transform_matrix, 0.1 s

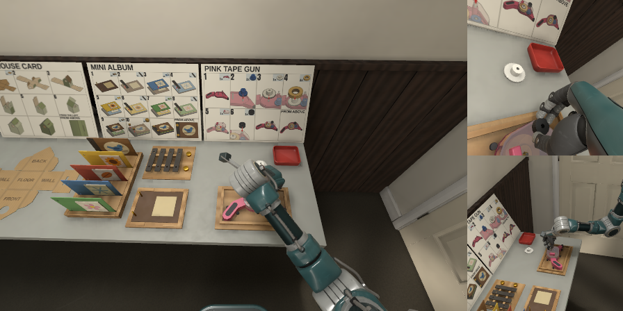R 481 -98 56, -1 0 -100, 72 -70 -1, 18, tips 16 31 124, 24 63 125, 6 64 125, -10 40 64, -21 39 57. Base. Head 0 52. Camera 128 -2 685, 62 0 -79, 0 -100 0
matrix: 0.699 0.716 -0.007 0.481 0.716 -0.699 0.001 -0.098 -0.004 -0.006 -1.000 0.056; gripper: 0.018; thumb: 0.016 0.031 0.124; index: 0.024 0.063 0.125; middle: 0.006 0.064 0.125; ring: -0.010 0.040 0.064; little: -0.021 0.039 0.057
base: 0.000 0.000 0.000
head: 0.000 0.906

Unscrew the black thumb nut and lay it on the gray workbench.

matrix: 0.441 0.897 -0.008 0.481 0.897 -0.441 -0.001 -0.099 -0.005 -0.007 -1.000 0.057; gripper: 0.003; thumb: 0.017 0.056 0.114; index: 0.022 0.051 0.121; middle: 0.006 0.052 0.120; ring: -0.010 0.040 0.061; little: -0.020 0.040 0.056
